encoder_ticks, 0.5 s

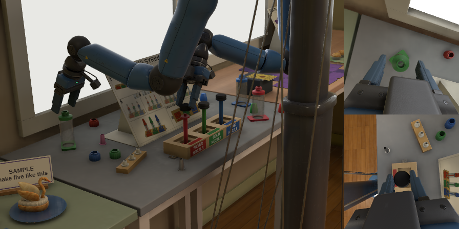R joints -43 -12 125 27 -92 -48, 262 89 1023, -7 55 -83, 99 11 -1, 37. L joints 8 17 92 0 -85 -1, 620 289 1009, 41 5 -91, 12 -99 0, 69. Torso joints 817. Base. Camera -728 1406 1554, 59 -74 -33, -79 -61 -3
1564,1911,3471,2356,1005,1502,37,2137,2242,3094,2053,1083,2035,69,817,0,0,2048

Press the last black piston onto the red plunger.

1560,1915,3462,2356,1008,1499,27,2138,2243,3090,2054,1085,2034,69,817,0,0,2048
